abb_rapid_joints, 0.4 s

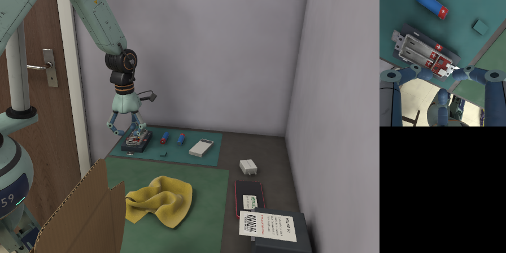R joints -61 28 120 -21 26 151, 191 378 58, 5 4 -100, 30 -95 -2, 39, tips 0 -28 133, 23 14 132, -23 14 132. Torso joints 258. Base. Camera 795 -449 556, -38 82 -42, 90 43 2
MoveAbsJ [-60.9,27.7,120.5,-20.7,25.9,151.2], vmax, fine, tool0;
g_MoveTo 38.7;
Set_thumb [0.0,-28.0,132.7];
Set_index [23.4,13.5,132.5];
Set_middle [-23.4,13.5,132.3];
Set_torso [258.4];
Set_base [0.0,0.0,0.0];

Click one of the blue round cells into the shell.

MoveAbsJ [-60.6,27.8,119.2,-19.1,27.0,146.8], vmax, fine, tool0;
g_MoveTo 39.0;
Set_thumb [0.0,-27.7,132.6];
Set_index [23.7,13.6,132.4];
Set_middle [-23.7,13.6,132.2];
